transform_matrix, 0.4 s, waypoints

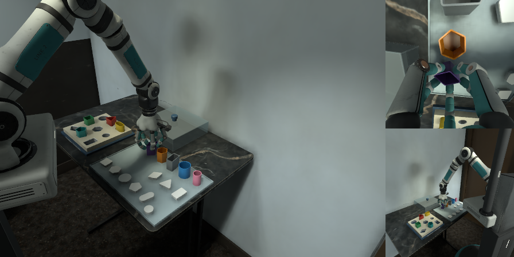R 499 257 806, 0 0 -100, -91 41 0, 38, tips 0 -30 146, 22 -7 147, 18 24 147, -12 17 147, -27 -9 147. Base. Camera 255 -662 1455, 37 77 -51, 91 -41 4
matrix: -0.405 -0.914 0.005 0.499 -0.914 0.405 0.001 0.257 -0.003 -0.004 -1.000 0.806; gripper: 0.038; thumb: 0.000 -0.030 0.146; index: 0.022 -0.007 0.147; middle: 0.018 0.024 0.147; ring: -0.012 0.017 0.147; little: -0.027 -0.009 0.147
base: 0.000 0.000 0.000

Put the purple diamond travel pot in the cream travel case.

matrix: -0.413 -0.911 0.003 0.498 -0.911 0.413 0.000 0.257 -0.001 -0.003 -1.000 0.828; gripper: 0.020; thumb: 0.000 -0.024 0.144; index: 0.013 -0.005 0.143; middle: 0.013 0.017 0.143; ring: -0.006 0.008 0.143; little: -0.017 -0.005 0.143
base: 0.000 0.000 -0.001
